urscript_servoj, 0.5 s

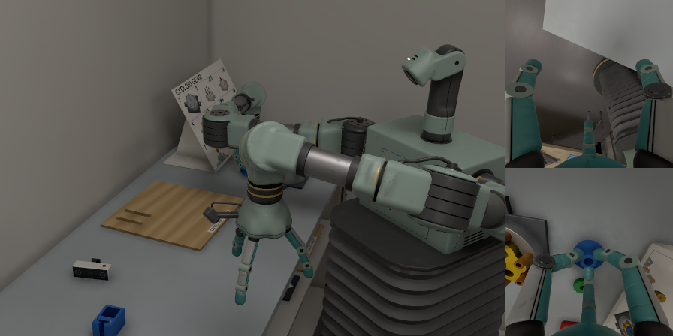R joints 87 44 91 103 55 111 70, 70 -672 31, 0 0 -100, 29 -96 0, 19, tips 0 -18 146, 14 8 146, -16 9 146. L joints 116 17 -99 75 -105 117 -72, 540 73 231, 0 0 -100, 0 -100 0, 142, tips 0 82 147, 71 -41 147, -71 -41 147. Torso joints 300. Base. Camera 1057 787 842, -51 -75 -42, -83 55 3
servoj([1.5254, 0.7685, 1.5854, 1.7909, 0.9674, 1.9444, 1.2249]) # right
rq_move(220) # right
set_thumb([0.000, -0.018, 0.146]) # right
set_index([0.014, 0.008, 0.146]) # right
set_middle([-0.016, 0.009, 0.146]) # right
servoj([2.0322, 0.2880, -1.7305, 1.3015, -1.8301, 2.0500, -1.2608]) # left
rq_move(0) # left
set_thumb([0.000, 0.082, 0.147]) # left
set_index([0.071, -0.041, 0.147]) # left
set_middle([-0.071, -0.041, 0.147]) # left
set_torso([0.300])
set_base([0.000, 0.000, 0.0000])

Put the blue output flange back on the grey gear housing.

servoj([1.7508, 0.7689, 1.3468, 1.8391, 0.7618, 1.9953, 1.0899]) # right
rq_move(246) # right
set_thumb([0.000, -0.008, 0.142]) # right
set_index([0.002, 0.002, 0.139]) # right
set_middle([-0.003, 0.001, 0.139]) # right
servoj([2.0324, 0.2892, -1.7302, 1.3030, -1.8301, 2.0498, -1.2601]) # left
set_base([0.000, 0.000, 0.0002])
